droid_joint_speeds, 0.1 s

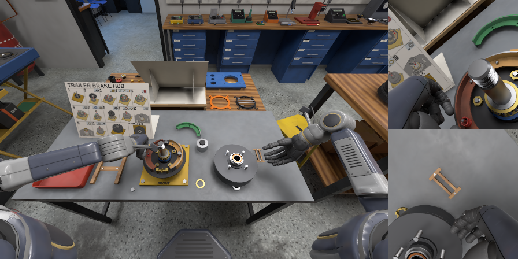R joints 76 57 -72 85 82 -100 91, 431 -300 151, -5 90 -43, 7 -43 -90, 64, tips 15 8 124, 21 86 126, 4 86 125, -12 86 122, -28 89 109. L joints 63 80 -113 117 34 -59 72, 451 212 116, -1 1 -100, -100 1 1, 7, tips 17 -31 107, 18 -63 108, 6 -44 74, -10 -40 66, -21 -39 59. Torso joints 670. Base. Head 0 50. Camera 112 -1 677, 64 0 -77, 0 -100 0

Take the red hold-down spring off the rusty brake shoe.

[0.00, 0.00, 0.00, -0.01, 0.00, 0.00, 0.00, 0.33, 0.000, 0.000, 0.000, 0.000, 0.000, 0.000, 0.000, 0.000, 0.000, 0.000, 0.000, 0.000, 0.000, 0.000, 0.000, -0.04, -0.02, 0.01, -0.04, 0.00, -0.01, 0.00, 0.93, -0.001, 0.002, -0.010, 0.000, 0.003, -0.009, 0.000, 0.000, 0.000, 0.000, 0.000, 0.000, 0.000, 0.000, 0.000, 0.000, 0.000, 0.000, 0.00, 0.00, 0.00]
